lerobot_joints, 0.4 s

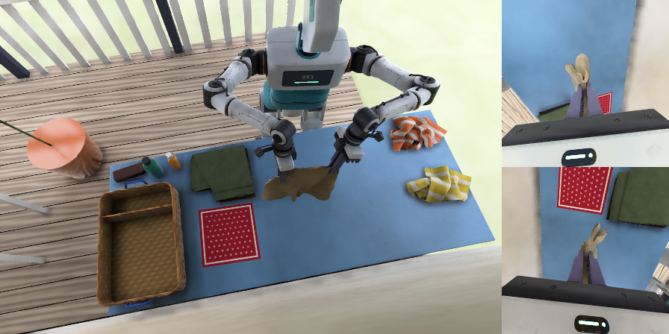R joints 117 26 -96 79 -77 90 134, 559 -123 291, 24 4 -97, -96 -15 -24, 10. L joints 114 30 -90 90 103 -83 -21, 527 71 294, 27 -22 -94, 96 15 24, 9. Torso joints 329. Base. Camera 914 -218 1296, -37 -2 -93, 1 100 -3
{"right_j1.pos": 116.6, "right_j2.pos": 25.9, "right_j3.pos": -96.0, "right_j4.pos": 78.6, "right_j5.pos": -77.1, "right_j6.pos": 90.2, "right_j7.pos": 133.6, "right_grip.pos": 8, "left_j1.pos": 114.0, "left_j2.pos": 29.6, "left_j3.pos": -89.8, "left_j4.pos": 89.7, "left_j5.pos": 103.0, "left_j6.pos": -83.2, "left_j7.pos": -20.8, "left_grip.pos": 7, "t1.pos": 329.3, "forward.pos": 0.0, "left.pos": 0.0, "turn_left.pos": 0.0}

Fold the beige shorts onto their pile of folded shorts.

{"right_j1.pos": 116.7, "right_j2.pos": 25.9, "right_j3.pos": -95.9, "right_j4.pos": 78.7, "right_j5.pos": -77.1, "right_j6.pos": 90.2, "right_j7.pos": 133.6, "right_grip.pos": 5, "left_j1.pos": 114.0, "left_j2.pos": 29.6, "left_j3.pos": -89.7, "left_j4.pos": 89.8, "left_j5.pos": 103.0, "left_j6.pos": -83.2, "left_j7.pos": -20.7, "left_grip.pos": 4, "t1.pos": 329.4, "forward.pos": 0.0, "left.pos": 0.0, "turn_left.pos": 0.0}
